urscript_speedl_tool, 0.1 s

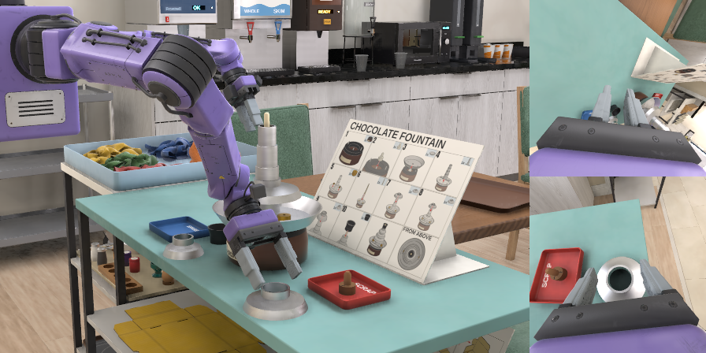R 20 475 1249, 43 71 -56, -79 0 -61, 76. L -30 308 1929, 36 84 -40, 57 -54 -62, 26. Base. Camera 537, 0 23 97, 100 0 0

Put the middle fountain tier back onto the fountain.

speedl(in_tool([-0.019, -0.002, 0.018, 0.00, 0.00, 0.00]), a=5) # right
rq_move(50) # right
speedl(in_tool([0.000, 0.000, 0.000, 0.00, 0.00, 0.00]), a=5) # left
rq_move(185) # left
set_base([0.000, 0.000, 0.00])
